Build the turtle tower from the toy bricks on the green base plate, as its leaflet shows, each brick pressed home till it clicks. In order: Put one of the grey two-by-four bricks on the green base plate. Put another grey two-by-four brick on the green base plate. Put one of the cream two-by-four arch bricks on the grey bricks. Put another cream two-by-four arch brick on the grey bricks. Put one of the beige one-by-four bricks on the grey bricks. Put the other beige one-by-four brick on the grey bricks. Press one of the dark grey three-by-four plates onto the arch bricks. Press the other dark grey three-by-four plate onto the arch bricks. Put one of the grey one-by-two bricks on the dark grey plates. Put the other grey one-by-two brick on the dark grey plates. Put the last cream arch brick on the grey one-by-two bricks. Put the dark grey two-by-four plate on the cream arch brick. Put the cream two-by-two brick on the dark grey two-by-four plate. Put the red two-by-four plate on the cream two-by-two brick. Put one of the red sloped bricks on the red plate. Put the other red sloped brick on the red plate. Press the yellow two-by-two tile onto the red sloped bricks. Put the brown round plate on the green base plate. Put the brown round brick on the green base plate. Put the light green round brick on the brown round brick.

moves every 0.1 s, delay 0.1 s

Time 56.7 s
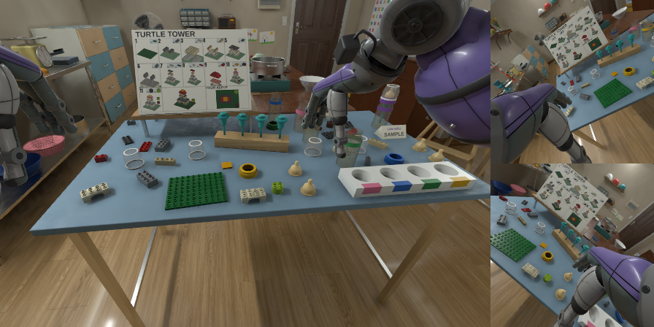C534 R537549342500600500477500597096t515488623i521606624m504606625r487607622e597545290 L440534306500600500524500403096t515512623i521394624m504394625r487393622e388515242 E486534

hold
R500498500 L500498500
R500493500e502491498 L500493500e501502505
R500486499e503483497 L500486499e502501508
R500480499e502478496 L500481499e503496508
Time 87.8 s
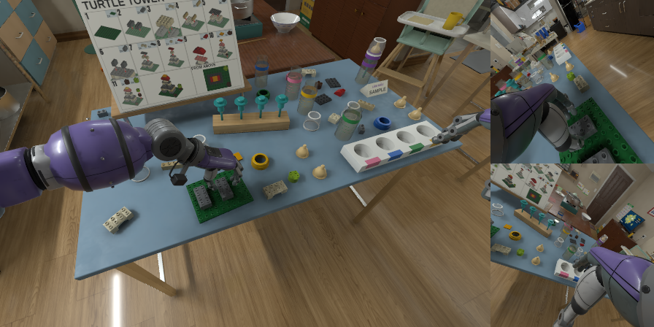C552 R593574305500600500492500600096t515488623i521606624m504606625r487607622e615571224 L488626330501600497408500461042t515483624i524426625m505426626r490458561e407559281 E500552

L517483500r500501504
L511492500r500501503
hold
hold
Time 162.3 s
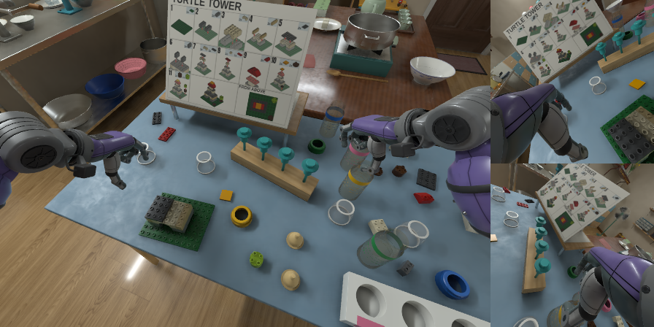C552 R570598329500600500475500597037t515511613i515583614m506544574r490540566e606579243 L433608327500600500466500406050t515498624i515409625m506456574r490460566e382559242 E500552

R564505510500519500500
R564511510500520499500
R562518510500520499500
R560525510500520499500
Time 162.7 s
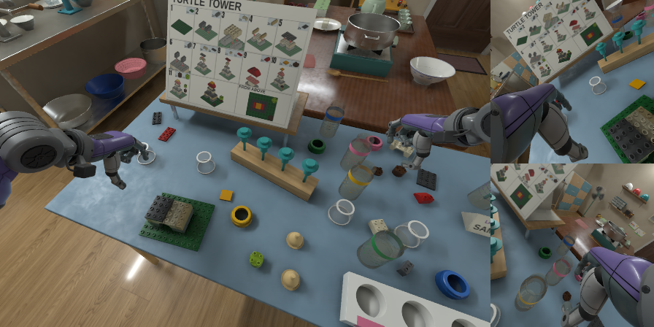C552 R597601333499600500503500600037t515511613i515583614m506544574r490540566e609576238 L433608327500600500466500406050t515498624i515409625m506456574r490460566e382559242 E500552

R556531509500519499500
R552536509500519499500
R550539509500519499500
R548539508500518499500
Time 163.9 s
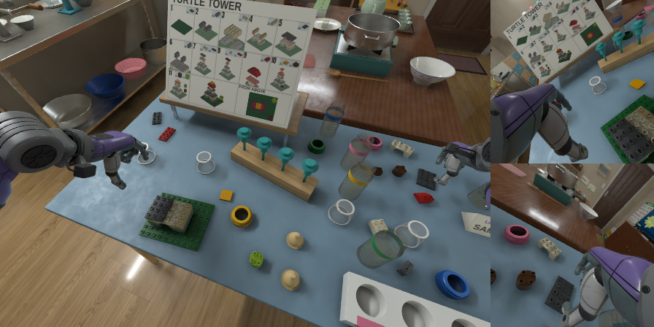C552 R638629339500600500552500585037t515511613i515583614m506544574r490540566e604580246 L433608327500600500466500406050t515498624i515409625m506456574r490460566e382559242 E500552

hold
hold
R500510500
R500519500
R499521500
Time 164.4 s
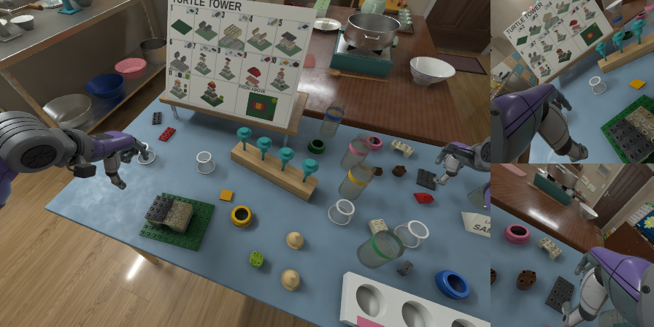C552 R638631339500600500552500585037t515511613i515583614m506544574r490540566e603581247 L433608327500600500466500406050t515498624i515409625m506456574r490460566e382559242 E500552

R500517500
R500512500
R500508500t501502496i501497496
R500504500t501505493i501495493
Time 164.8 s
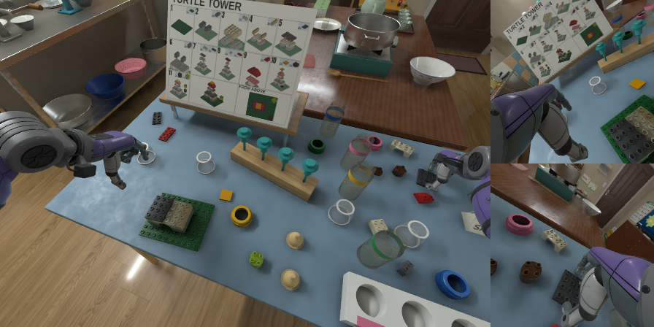C552 R638638339500600500552500585037t515511613i515583614m506544574r490540566e601582248 L433608327500600500466500406050t515498624i515409625m506456574r490460566e382559242 E500552

Rt501503496i500499500
R500501500t499504502i500494502m500500499r500500499
Ri501492502m500500497r500500497
R500502499t499507499i501489496
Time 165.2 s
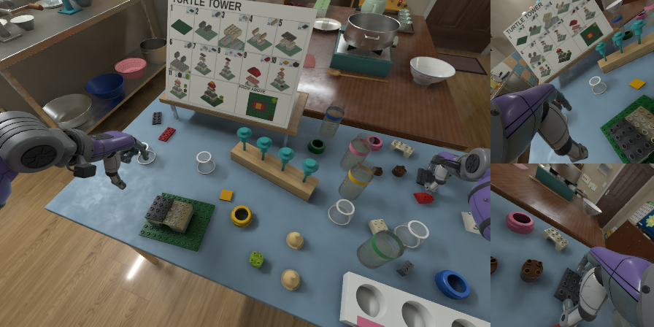C552 R638638339500600500552500585035t515513611i515582613m506544574r490540565e601582248 L433608327500600500466500406050t515498624i515409625m506456574r490460566e382559242 E500552

Rt501509496i502490495m500500497r500500497
R500500499t501510496m500500497r500500497
R500496500500499500500i502489497m500500497
R500492500t499510498i501487497m500500497r500501498
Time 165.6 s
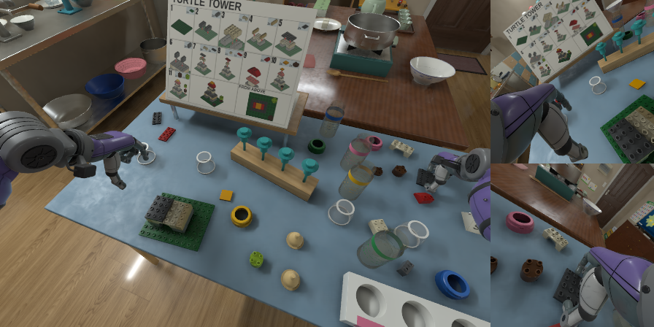C552 R638638339500600500552500586035t516513610i515583611m506544569r490541561e601582248 L433608327500600500466500406050t515498624i515409625m506456574r490460566e382559242 E500552

R500489500t499511497m500500497r500501498
R500484500i502486496
R500481500t500513497i502485496m500501498r500501498
R500487500
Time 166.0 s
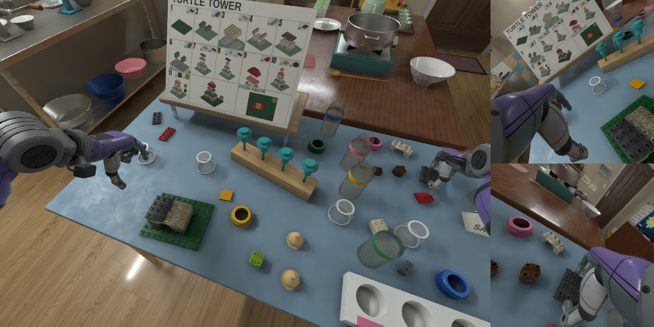C552 R638633339500600500552500586035t516513610i515583611m506544567r490542559e603581246 L433608327500600500466500406050t515498624i515409625m506456574r490460566e382559242 E500552

Rt500514497i502483496m500501498
hold
Rt500516496i503482495r500500499
R498498500
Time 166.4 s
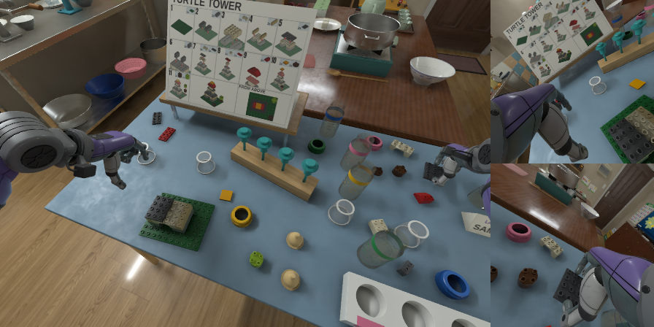C552 R638631339500600500552500586036t516513610i515582611m506545564r490542558e603581246 L433608327500600500466500406050t515498624i515409625m506456574r490460566e382559242 E500552

R488491498500499500500
R476481495500497500500t500517496i503481495m500500498r500501499
R463471492500495501500
R454464491500493501500
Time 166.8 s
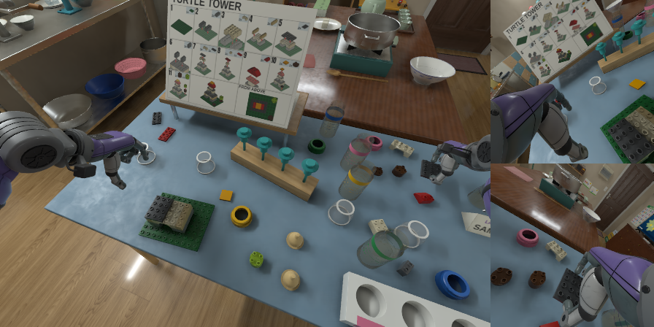C552 R629623337500600501548500588036t515513610i516582611m506545563r490543557e604581242 L433608327500600500466500406050t515498624i515409625m506456574r490460566e382559242 E500552

R449461491500492501500
R448462490499493501500
R446466490499493501500
R443471489499493501500
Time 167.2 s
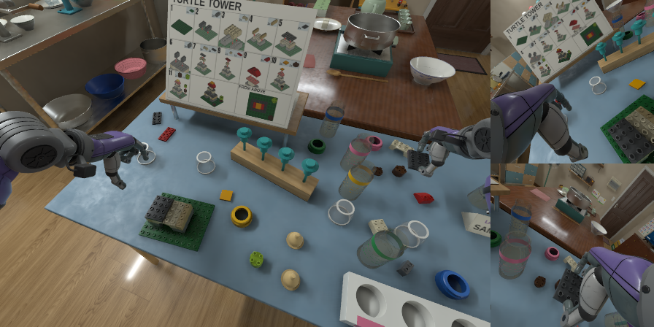C552 R604606333500600501537499593036t515513610i516582611m506545563r490543556e605581239 L433608327500600500466500406050t515498624i515409625m506456574r490460566e382559242 E500552

R440478489499493501500
R438484488500492501500
R437491488500492501500
R435496488499492501500
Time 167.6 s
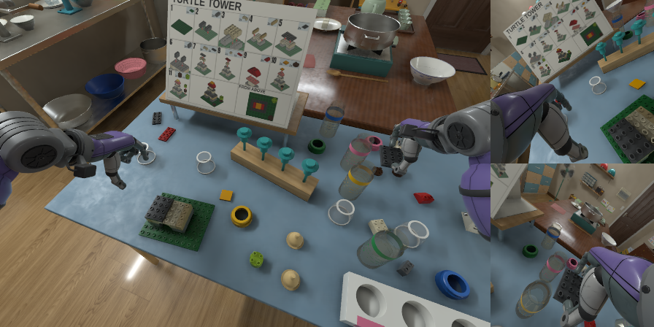C552 R581600328499600501529499596036t515513610i516582611m506545563r490543556e601585242 L433608327500600500466500406050t515498624i515409625m506456574r490460566e382559242 E500552

R435499489499493501500
R435500488500493501500
R436500488500493501500
R435500488500492501500
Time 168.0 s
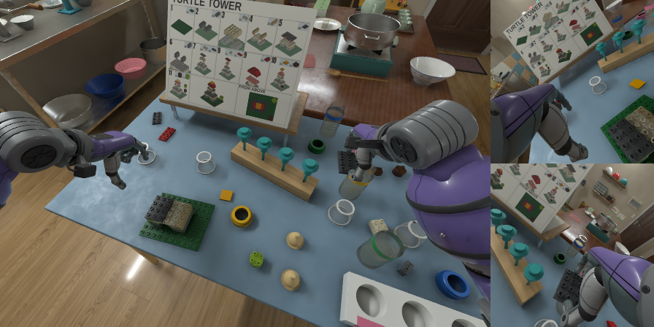C552 R554600324498600501519500598036t515513610i516582611m506545563r490543556e591591249 L433608327500600500466500406050t515498624i515409625m506456574r490460566e382559242 E500552

R435500488499492501500
R436503488499493501500
R437510488500493501500
R440520489500492501500
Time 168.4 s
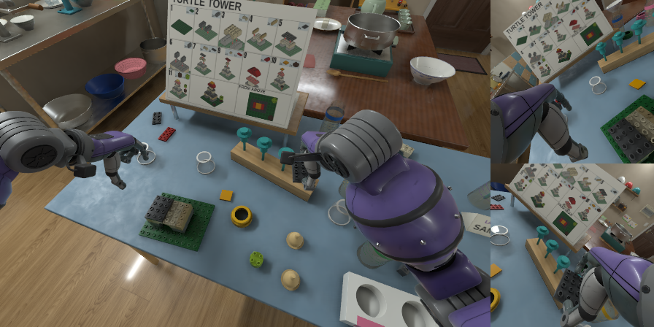C552 R527602319498600500508500600036t515513610i516582611m506545563r490543556e576596256 L433608327500600500466500406050t515498624i515409625m506456574r490460566e382559242 E500552

R447533490500492501500
R455542491500493501500
R469540494500494501500
R480533496500496501500e497505489
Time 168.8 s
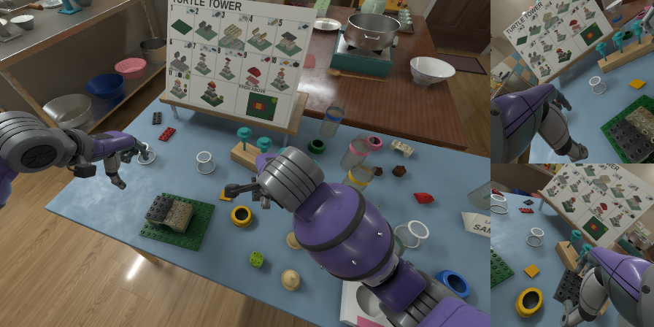C552 R508617315497600500498500600036t515513610i516582611m506545563r490543556e566600252 L434608327500600500466500406050t515498624i515409625m506456574r490460566e382559242 E500552

R491520498500498501500
Rt501517495i501481494r500500499
hold
hold
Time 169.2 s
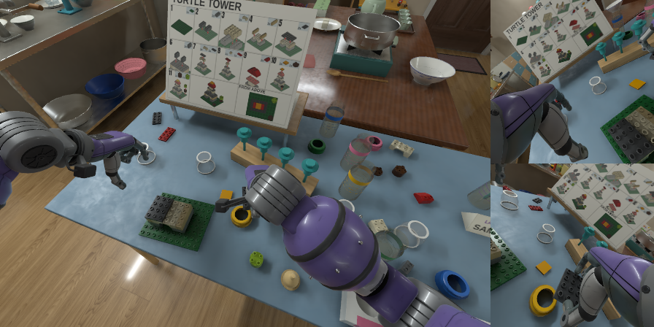C552 R505622315496600499496500600036t516513610i515582611m506545563r490543556e566601251 L433608327500600500466500406050t515498624i515409625m506456574r490460566e382559242 E500552

hold
R500500500 B500503498
B499507495
B498511492
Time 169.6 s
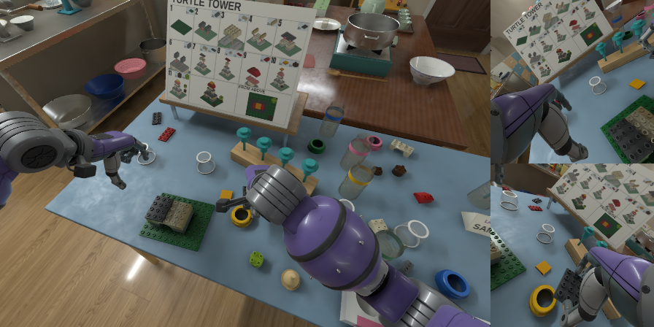C552 R505622315496600499496500600036t516513610i515582611m506545563r490543556e566601250 L433608327500600500466500406050t515498624i515409625m506456574r490460566e381559242 E500552

B497515489
B496520486
B495524482
B495528480
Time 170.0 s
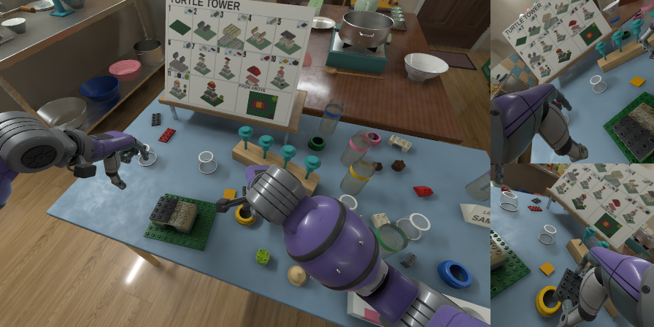C552 R505622315496600499496500600036t516513610i515582611m506545563r490543556e568601251 L433608327500600500466500406050t515498624i515409625m506456574r490460566e383559242 E500552

B494531478
B494534475
B493536474
B493537473
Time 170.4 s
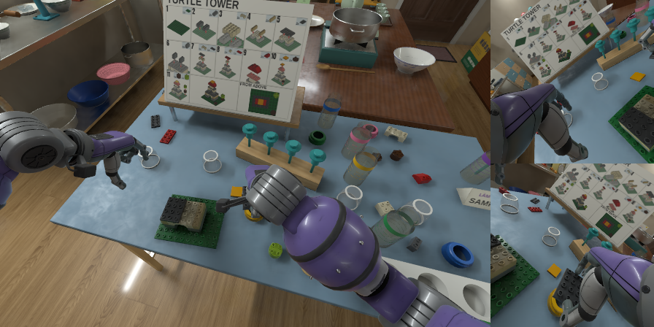C552 R505622315496600499496500600036t516513610i515582611m506545563r490543556e568601251 L434608327500600500466500406050t515498624i515409625m506456574r490460566e383559242 E500552

B493538472
B493539471
B493540471
B494538472
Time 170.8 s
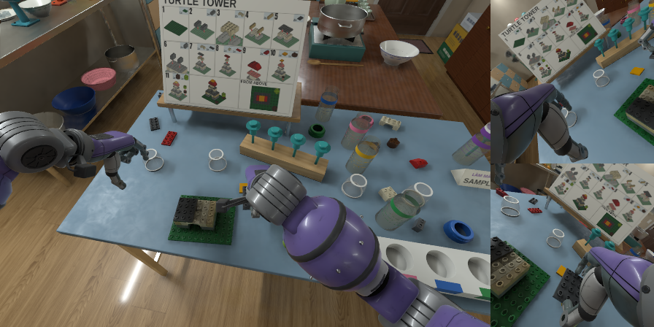C552 R505622315496600500496500600036t516513610i515582611m506545563r490543556e567601250 L433608327500600500466500406050t515498624i515409625m506456574r490460566e382559242 E500552

B494536473
B494535474
B494533476
B494531478
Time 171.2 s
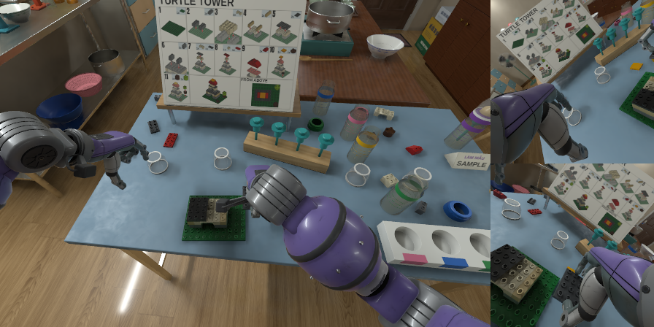C552 R506622315496600500496500600036t516513610i515582611m506545563r490543556e568601251 L434608327500600500466500406050t515498624i515409625m506456574r490460566e383559242 E500552

Rt499517496 B494528480
B495524483
B497519486
B498514489
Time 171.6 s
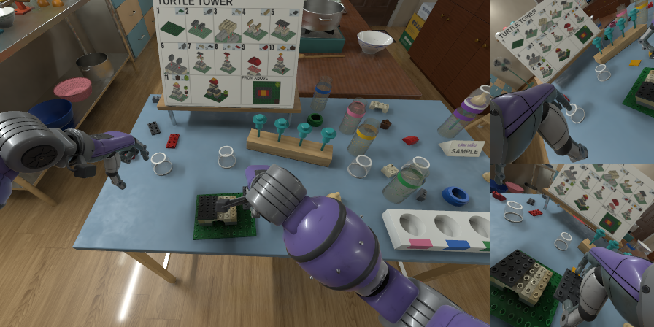C552 R506622315496600500496500600036t516513610i515582611m506545563r490543556e567601251 L434608327500600500466500406050t515498624i515409625m506456574r490460566e383559242 E500552

B498510492
B498506496
hold
hold
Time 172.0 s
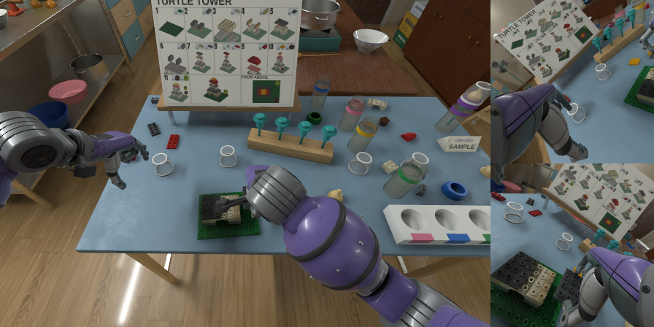C552 R506622315496600500496500600036t516513610i515582611m506545563r490543556e567601251 L434608327500600500466500406050t515498624i515409625m506456574r490460566e382559243 E500552

hold
hold
hold
R488495498500498500500
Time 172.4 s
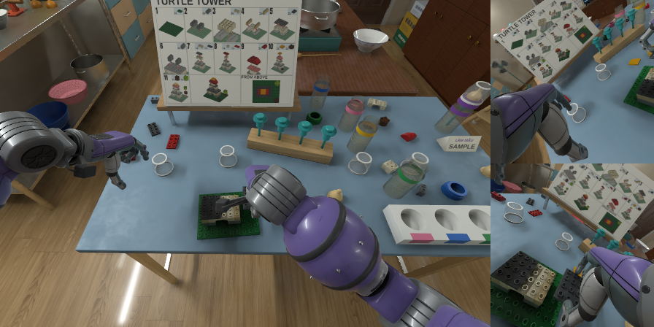C552 R505622315496600499496500600036t516513610i515582611m506545563r490543556e567601250 L433608327500600500466500406050t515498624i515409625m506456574r490460566e382559242 E500552

R476490496500497500500
R468490495500496500500
R469494494500496500500
R481502496
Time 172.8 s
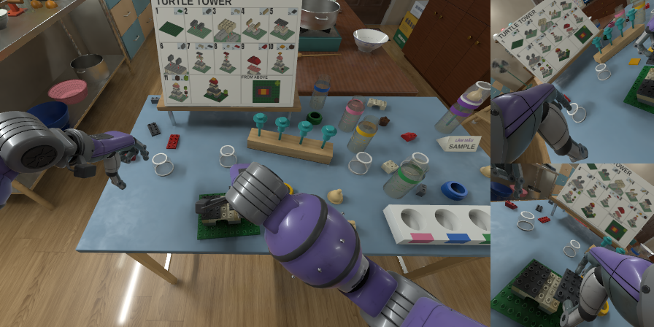C552 R494618313496600499491500600036t515513610i515582611m506545563r490543556e558601254 L434608327500600500466500406050t515498624i515409625m506456574r490460566e382559242 E500552

R493509498500499501500
R499509500
hold
hold
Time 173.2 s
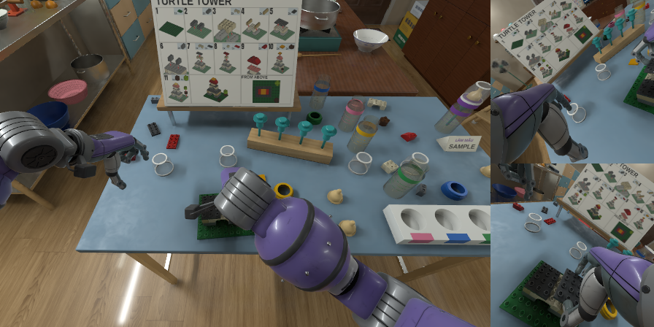C552 R492621313496600499490500600036t515513610i515582611m506545563r490543556e557602253 L433608327500600500466500406050t515498624i515409625m506456574r490460566e382559242 E500552

hold
R500505499
R499510499501500500500
R499512499
R499510499t498517495
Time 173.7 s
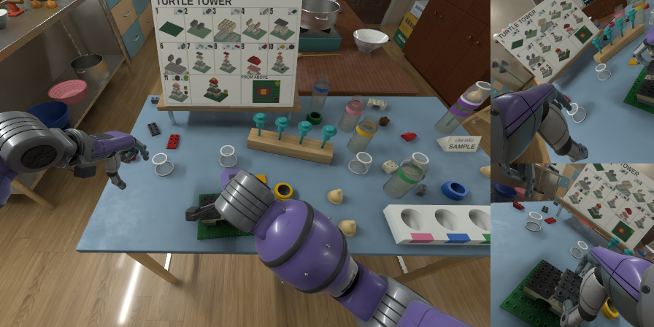C552 R492624312496600500490500600036t515513610i515582611m506545563r490543556e557602251 L433608327500600500466500406050t515498624i515409625m506456574r490460566e382559242 E500552

R499507500
R499504500
R499503500
R499503500
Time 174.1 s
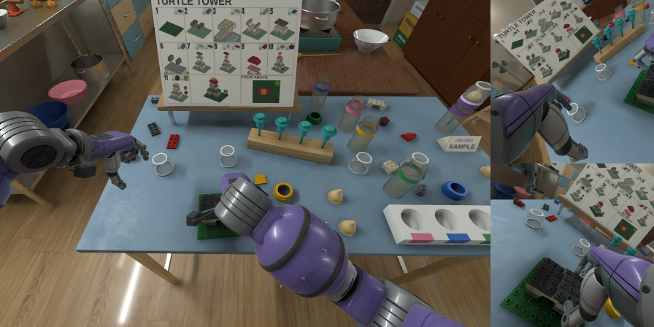C552 R492626312496600500490499600036t514513610i515582611m506545563r490543556e558603250 L433608327500600500466500406050t515498624i515409625m506456574r490460566e382559242 E500552

hold
hold
R499500500500502500500
R499500500499504500500t501517496i503481495
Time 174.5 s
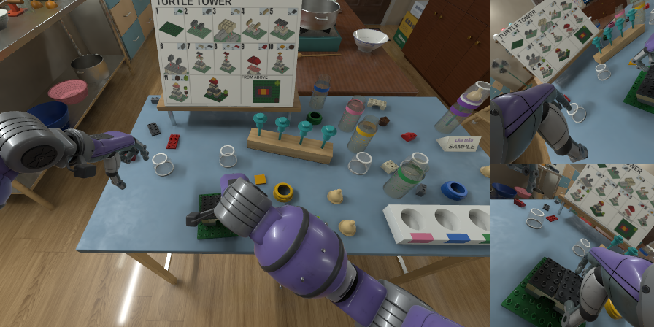C552 R491626312495600500491500600036t513513610i515583611m506545563r490543556e557603250 L433608327500600500466500406050t515498624i515409625m506456574r490460566e382559242 E500552

R499502500
R500504500e502499501
R500506499
R500508498
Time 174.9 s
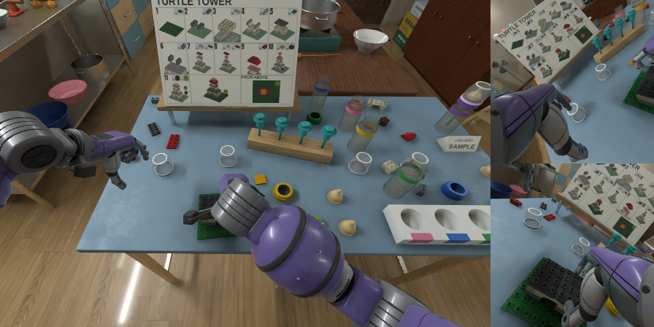C552 R491627313495600500494500600036t513513610i515583611m506545563r490543556e556603251 L433608327500600500466500406050t515498624i515409625m506456574r490460566e382559243 E500552

R500511498
R500513498
R500515498t503517496
R500516498
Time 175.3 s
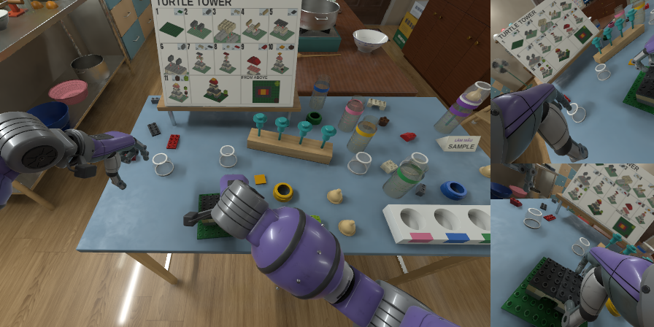C552 R491628313495600501494499600036t513514609i515584610m506545563r490543556e556603251 L433608327500600500466500406050t515498624i515409625m506456574r490460566e381559243 E500552

R500516498
R500513498
R500508499
R500502501
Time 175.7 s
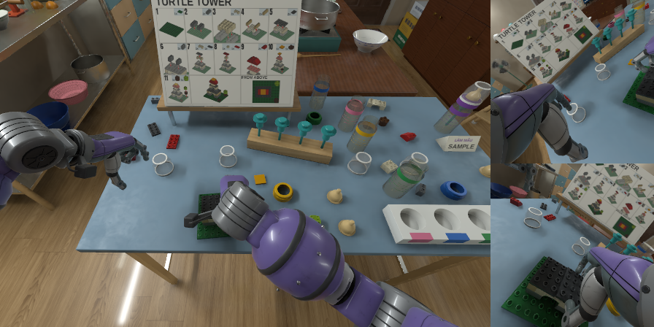C552 R491628312495600501494499600036t514514609i515584610m506545563r490543556e557603250 L433608327500600500466500406050t515498624i515409625m506456574r490460566e382559243 E500552

R500501501
hold
hold
hold
R500501500t501513498i501486497
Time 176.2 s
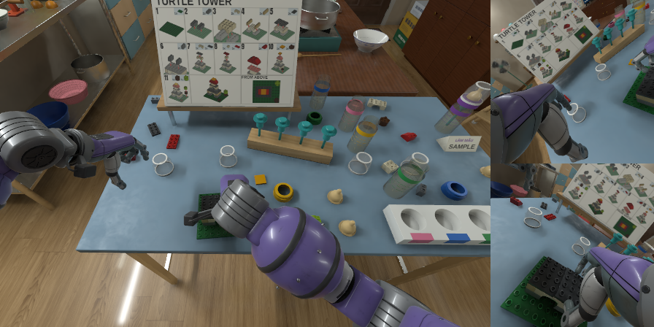C552 R491628312495600500494500600036t514513610i515583610m506545563r490543556e556603250 L433608327500600500466500406050t515498624i515409625m506456574r490460566e382559242 E500552

R500500500t500504499i500495499
Rt500500501i500501501
R500499500t499498502i500502502
R500497500t499498504i500503504
R500494500t500498504i500503505
R500491500i500501504m500499503r500499503
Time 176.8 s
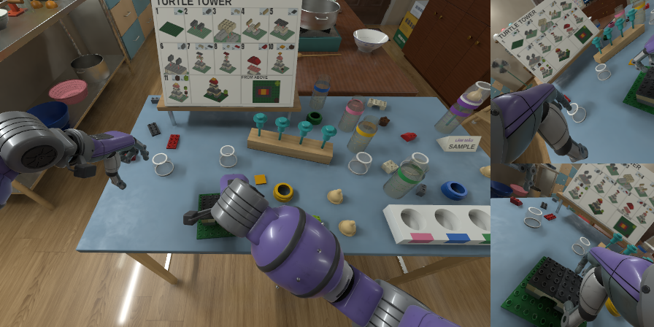C552 R491627312495600499494500600039t513511613i515586613m506545563r490543556e556603251 L433608327500600500466500406050t515498624i515409625m506456574r490460566e382559242 E500552

R499490500500500499500t502502498i500493495m500499512r500497511
R492495500501499497500t502505493i501487492r500497510
R486501500501498496500i501488493
R489504500501498497500t501504495i501496497
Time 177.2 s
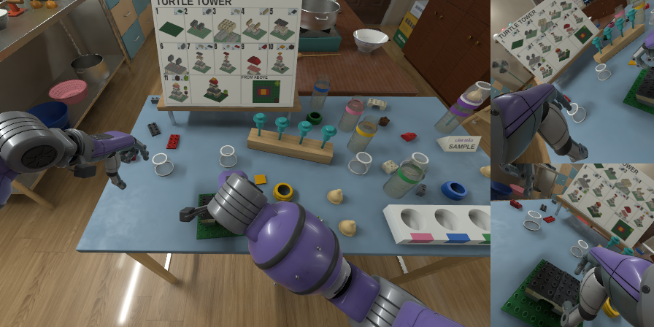C552 R489624312498600500493500600031t516514610i516577609m506544573r490540565e553602253 L433608327500600500466500406050t515498624i515409625m506456574r490460566e382559242 E500552

Rt501504498i501498499
R499500500t500504499i500499500
Rt500501500i500497500
R500500500t500504499i500494498m500500498r500501498
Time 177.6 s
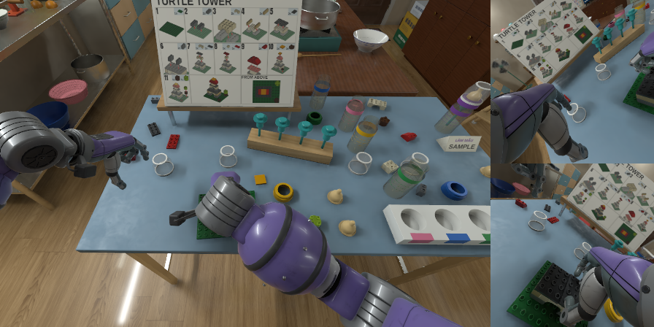C552 R487624312500600501491499600025t516519606i517573608m506544574r490540566e552602253 L433608327500600500466500406050t515498624i515409625m506456574r490460566e382559242 E500552

Rt501500500i500499500m500499500r500501500
Rt501502500i500502500r500500501
Rm500500501
R500502500t500501500
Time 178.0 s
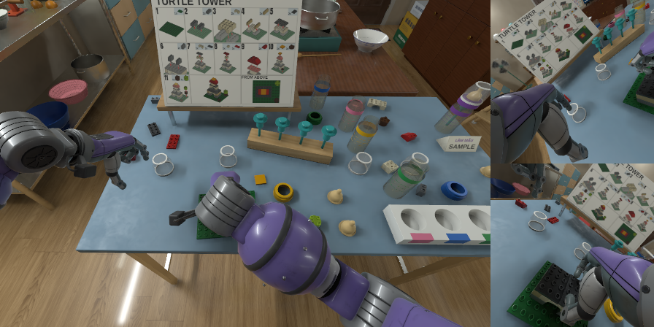C552 R487625312500600501491499600022t517520606i517572607m506543574r490540566e552602253 L433608327500600500466500406050t515498624i515409625m506456574r490460566e382559242 E500552

R500505500499501500500
R501507499
R500506499
R500506499
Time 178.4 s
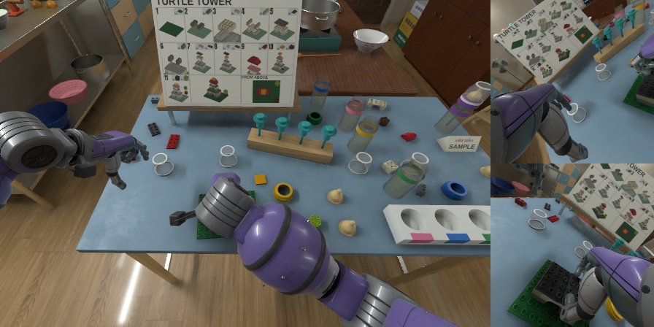C552 R487626312500600500492500600022t517521606i517573607m506544574r490540566e552603252 L433608327500600500466500406050t515498624i515409625m506456574r490460566e382559242 E500552

R500507499e503500501
R501509499
R501511499499500499500t500499501i499500502
R501513498
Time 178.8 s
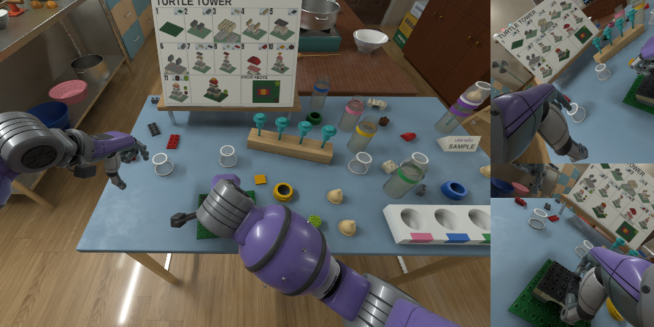C552 R487627312499600501492499600022t516522605i517573606m506544574r490540566e553602253 L433608327500600500466500406050t515498624i515409625m506456574r490460566e382559243 E500552

R501514498
R502515498t500499502
Ri499500503
R502510499
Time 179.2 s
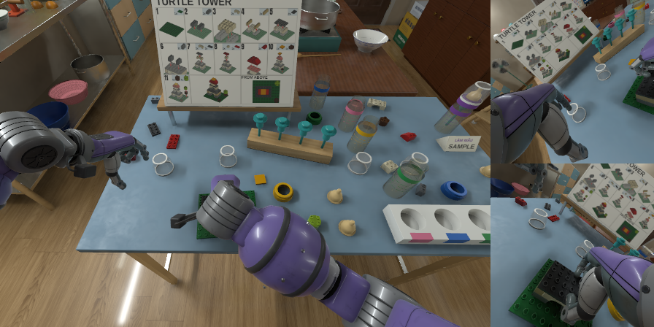C552 R487628313499600501492499600022t516522605i517573606m506544574r490540566e552603253 L433608327500600500466500406050t515498624i515409625m506456574r490460566e381559243 E500552

R502502500t500498503i499501504
R502494500
R501487500
R500485500t501500500
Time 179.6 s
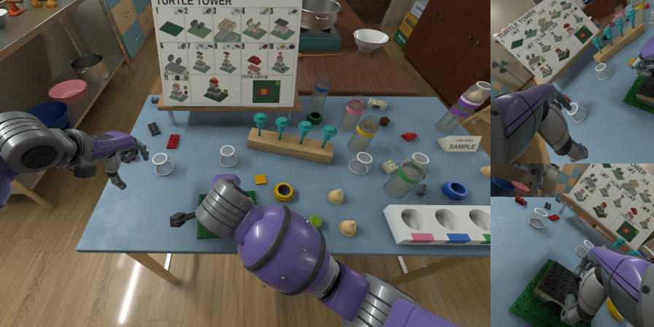C552 R487625312500600500492500600024t516520608i516574610m506544574r490540566e552602253 L433608327500600500466500406050t515498624i515409625m506456574r490460566e382559242 E500552

Rt500501499i500500499
R500498500i500499498
hold
hold
R500499500t501506499i501493499
